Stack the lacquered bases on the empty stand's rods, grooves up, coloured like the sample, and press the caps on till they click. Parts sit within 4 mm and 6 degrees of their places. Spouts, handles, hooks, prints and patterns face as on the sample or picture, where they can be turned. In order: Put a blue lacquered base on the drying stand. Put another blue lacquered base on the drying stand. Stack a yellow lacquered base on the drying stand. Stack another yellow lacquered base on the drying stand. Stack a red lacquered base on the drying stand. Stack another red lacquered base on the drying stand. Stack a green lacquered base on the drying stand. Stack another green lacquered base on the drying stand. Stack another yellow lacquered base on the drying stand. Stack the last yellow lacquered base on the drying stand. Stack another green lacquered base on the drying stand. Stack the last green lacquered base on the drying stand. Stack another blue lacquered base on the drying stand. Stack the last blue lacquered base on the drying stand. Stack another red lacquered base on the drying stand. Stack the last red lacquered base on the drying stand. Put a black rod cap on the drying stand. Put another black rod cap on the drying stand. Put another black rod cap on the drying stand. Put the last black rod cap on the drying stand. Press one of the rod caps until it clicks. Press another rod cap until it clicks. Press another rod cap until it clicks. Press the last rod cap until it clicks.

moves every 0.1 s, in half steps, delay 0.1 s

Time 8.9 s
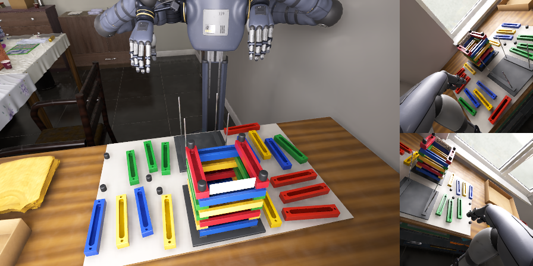C537 R458575450500600500491500400096t515488623i521606624m504606625r487607622l472604602e399557519 L546562445500600500509500600096t515512623i521394624m504394625r487393622l472396602e623541486

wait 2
Li501500500r500511501l500502501
Li502500500m501500500r500542494l502524507
Lm502500500r502564467l506554496
Li502500500r503553448l507562468
Lr502525453l504539454
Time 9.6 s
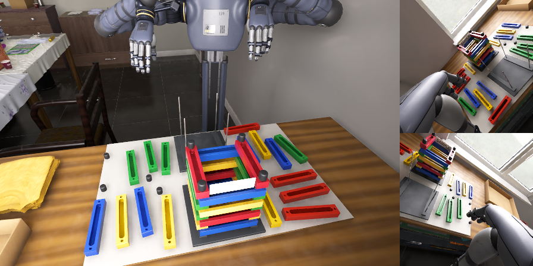C537 R458575450500600500491500400096t515488623i521606624m504606625r487607622l472604602e399557519 L546562445500600500509500600096t515512623i523394624m505394625r488448604l476435606e623541486

Ll502513465
Ll501500485
Lr500499497l501500497
Lr500500498l501500498
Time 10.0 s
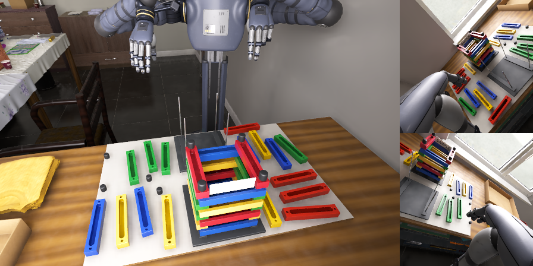C537 R458575450500600500491500400096t515488623i521606624m504606625r487607622l472604602e399557519 L546562445500600500509500600096t515512623i524395624m506394625r490460568l479461564e623541486

Ri501500500r500489501l500498501 Ll500500498
Ri502500500m501500500r500458494l502476507 Lr500500499
Rm502500500r502436467l506446496 Ll500500498
Rm502500500r503448447l507438468
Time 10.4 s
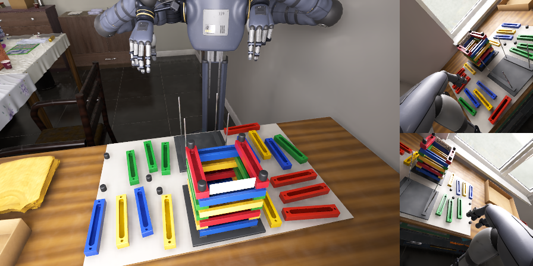C537 R458575450500600500491500400096t515488623i523605624m505606625r488565615l474579609e399557519 L546562445500600500509500600096t515512623i524395624m506394625r490460566l479461561e623541486

Ri501500500r502476454l504461454
Rr501496475l502487462 Ll500500499
Rr500500493l500501484
Rl501500495
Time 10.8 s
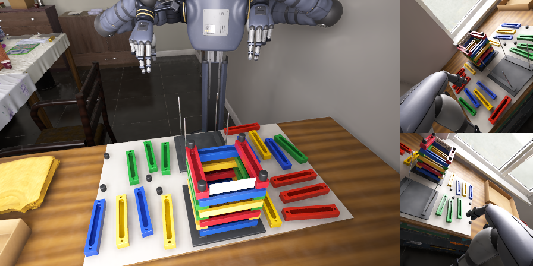C537 R458575450500600500491500400096t515488623i524605624m506606625r490540569l478539563e399557519 L546562445500600500509500600096t515512623i524395624m506394625r490460566l478461560e623541486

Rr500500498 B502500497
Rl500500498 B507500488
B514500475
R496502498l500500499 L495502496 B521499462
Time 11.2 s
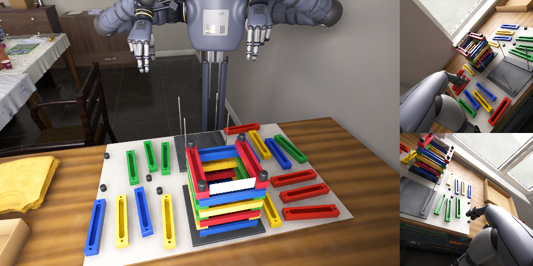C537 R454574450500600500487500401096t515488623i524605624m506606625r490540566l478539560e397557520 L542562442500600500512500599096t515512623i524395624m506394625r490460566l478461560e620541480

B527499451
B533498443
R497502499 B537498436
R497500499 L497500499 B541497429
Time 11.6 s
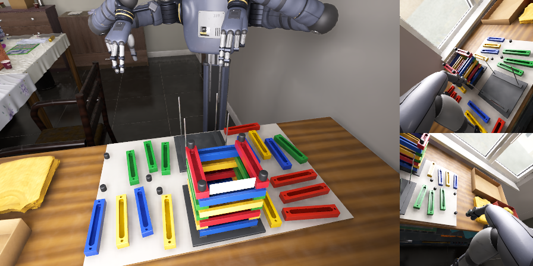C537 R430575450500600500471500404096t515488623i524605624m506606625r490540566l478539560e387557530 L516562427500600500529500596096t515512623i524395624m506394625r490460566l478461560e599541452

B543497425
R496500500 B544497423
B544497424
R499500503 B543497425
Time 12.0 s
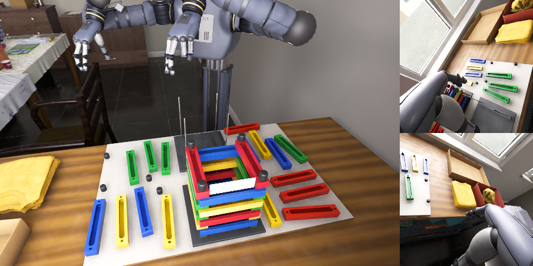C537 R403575456500600500452500412096t515488623i524605624m506606625r490540566l478539560e378557540 L482563416500600500547500588096t515512623i524395624m506394625r490460566l478461560e574541427

B541497428
B538497434
B533498443
B528498453
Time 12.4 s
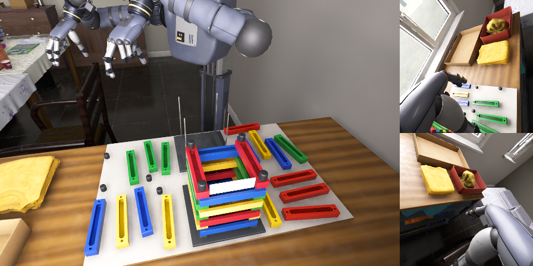C537 R377575467500600500435500424096t515488623i524605624m506606625r490540566l478539560e370557556 L445563411500600500565500576096t515512623i524395624m506394625r490460566l478461560e536541402

R506498501 L506498501 B522499463
B515499474
R504498500 B508499487
R506496499 L507498500 B502499498
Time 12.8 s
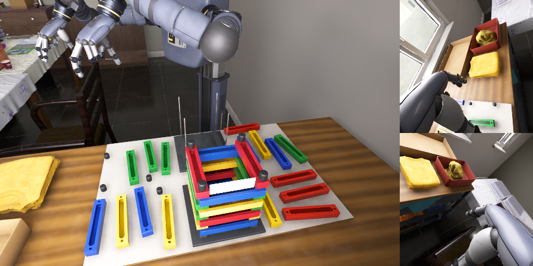C537 R365575474500600500428500431096t515488623i524605624m506606625r490540566l478539560e367558564 L427563412500600500572500569096t515512623i524395624m506394625r490460566l478461560e513541392

B500499508
B500499518
B501499528
R498502497 L501502497 B502499538
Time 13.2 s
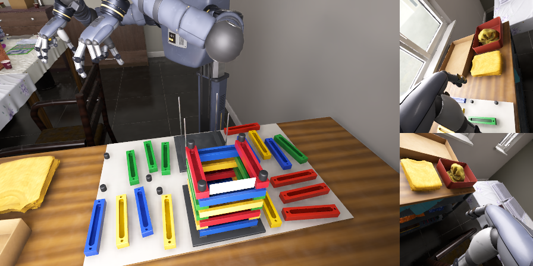C537 R368574468500600500431500428096t515488623i524605624m506606625r490540566l478539560e365557557 L434562408500600500569500573096t515512623i524395624m506394625r490460566l478461560e520541393

B503499547
R502500496 L503500498 B503500555
B503500562
B503500568
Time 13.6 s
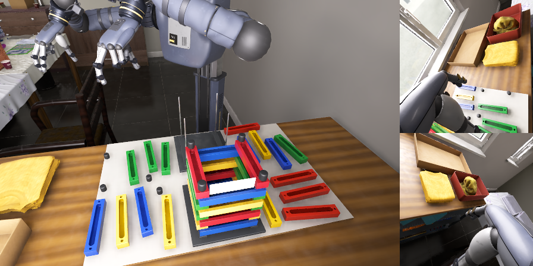C537 R376575449500600500441500419096t515488623i524605624m506606625r490540566l478539560e362558541 L449563399500600500558500581096t515512623i524395624m506394625r490460566l478461560e534541395

B503500573
B504500578
L503498501 B504500580
R502500499 B504500582
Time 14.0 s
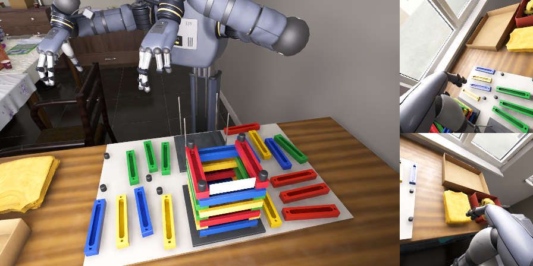C537 R395575423500600500461500408096t515488623i524605624m506606625r490540566l478539560e361558510 L478563391500600500539500592096t515512623i524395624m506394625r490460566l478461560e560541404

B504500583
R503498501 L501500502 B504500582
B504500580
B504500577
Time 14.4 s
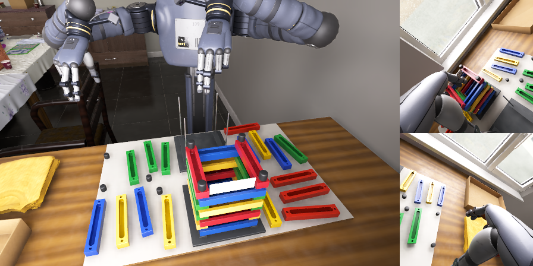C537 R426575397500600500487500401096t515488623i524605624m506606625r490540566l478539560e371558468 L514563388500600500513500599096t515512623i524395624m506394625r490460566l478461560e593542427

R499500503 B504500572
B504499566
B503499560
B503499553
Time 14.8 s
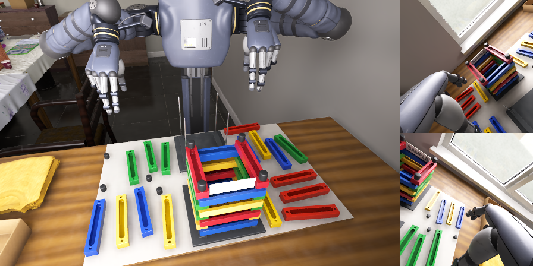C537 R450575385500600500505500400096t515488623i524605624m506606625r490540566l478539560e381558447 L538563392500600500495500600096t515512623i524395624m506394625r490460566l478461560e607542442

L498498501 B503499544
R496500500 L497498499 B502499534
B501499525
L496500500 B501499514
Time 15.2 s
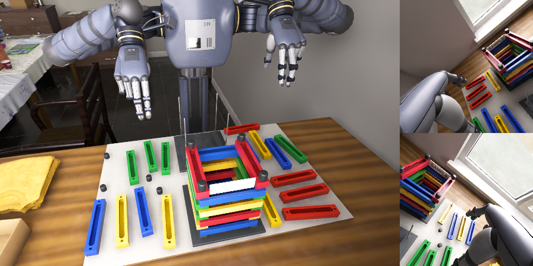C537 R467575379500600500517500402096t515488623i524605624m506606625r490540566l478539560e392558431 L554562397500600500483500598096t515512623i524395624m506394625r490460566l478461560e617541456

R497498502 B501499505
L497500499
hold
hold
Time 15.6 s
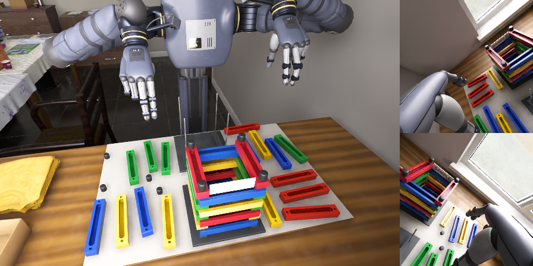C537 R469575379500600500519500402096t515488623i524605624m506606625r490540566l478539560e394558428 L555562398500600500481500598096t515512623i524395624m506394625r490460566l478461560e618541459

hold
L501502502 B500500500
R500510500e500512500 L500510500e500512500
R500528500e500528500 L500526500e500528500
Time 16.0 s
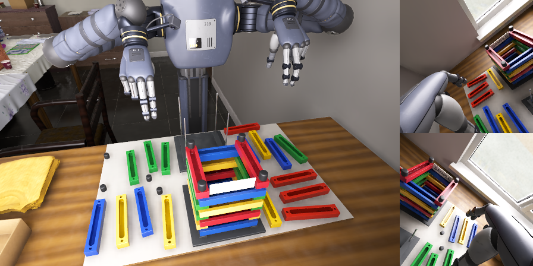C537 R469575379500600500519500402096t515488623i524605624m506606625r490540566l478539560e394558428 L556563398500600500481500598096t515512623i524395624m506394625r490460566l478461560e618542459

R500544500e498542501 L500542500e500542500
R500552500e498548501 L500552500e501548502
R500554500e498550501 L500556500e501550502
R500550500e500548500 L500548500e500548500
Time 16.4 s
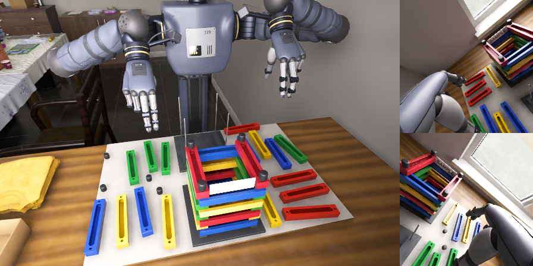C537 R469585379500600500519500402096t515488623i524605624m506606625r490540566l478539560e394566429 L556573398500600500481500598096t515512623i524395624m506394625r490460566l478461560e618550459

R500540500e502542499 L500538500e499542498
R500526500e503534498 L500526500e497532499
hold
hold
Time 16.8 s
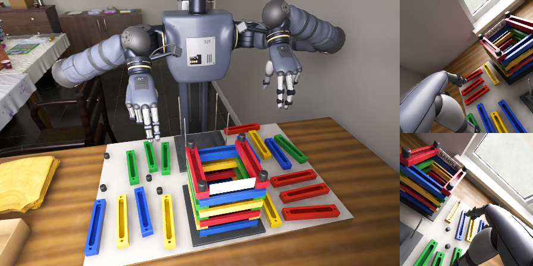C537 R469592379500600500519500402096t515488623i524605624m506606625r490540566l478539560e394575428 L556580398500600500481500598096t515512623i524395624m506394625r490460566l478461560e618559459

hold
hold
hold
hold
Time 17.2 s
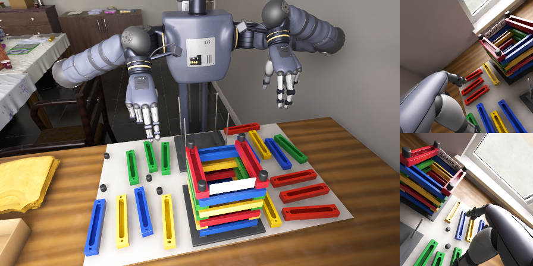C537 R469592379500600500519500402096t515488623i524605624m506606625r490540566l478539560e394575428 L556580398500600500481500598096t515512623i524395624m506394625r490460566l478461560e618559459

Le504474510
Le506454517
R499500503 Le507448522
Le504448521
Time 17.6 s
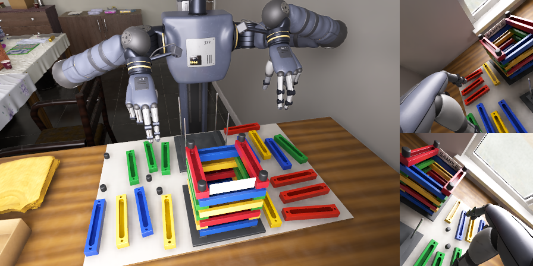C537 R469592379500600500519500402096t515488623i524605624m506606625r490540566l478539560e394575428 L556580398500600500481500598096t515512623i524395624m506394625r490460566l478461560e619554461

Le501450521
Le499458517
R500500500
hold
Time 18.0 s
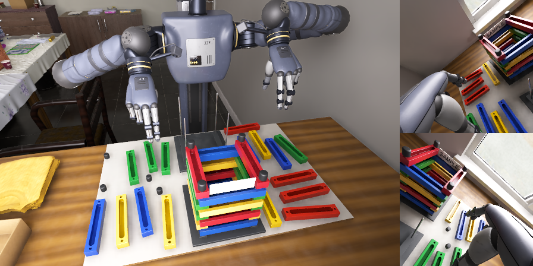C537 R469592379500600500519500402096t515488623i524605624m506606625r490540566l478539560e394575428 L556580398500600500481500598096t515512623i524395624m506394625r490460566l478461560e619543465

hold
Re498492501
Re493474504
Re486458508
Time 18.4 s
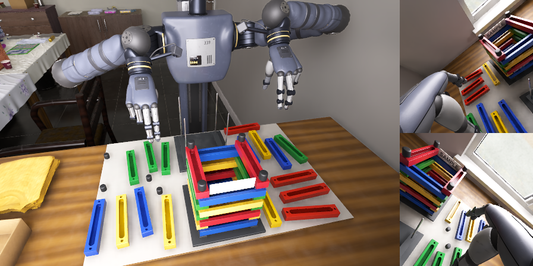C537 R469592379500600500519500402096t515488623i524605624m506606625r490540566l478539560e393573429 L556580398500600500481500598096t515512623i524395624m506394625r490460566l478461560e619543465

Re485454510
Re487454510 Le500502500
Re490454511
Re493452511
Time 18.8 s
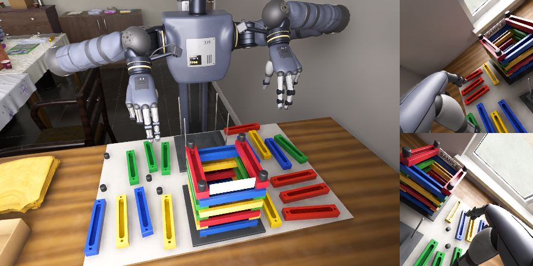C537 R469592379500600500519500402096t515488623i524605624m506606625r490540566l478539560e391563431 L556580398500600500481500598096t515512623i524395624m506394625r490460566l478461560e619543465

Re493456511
Re493460511
Re499456510
hold
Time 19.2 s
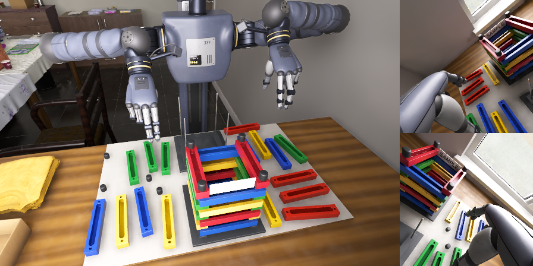C537 R469592379500600500519500402096t515488623i524605624m506606625r490540566l478539560e390554434 L556580398500600500481500598096t515512623i524395624m506394625r490460566l478461560e619543465

hold
hold
hold
R499506494500490500500t500508501i500489501m500492500 L498510504498510501500t500492501i500511501m500508500
R499512487499480503500t500512501i500485501m500488500 L495520508499520503500t500488501i500515501m500512500
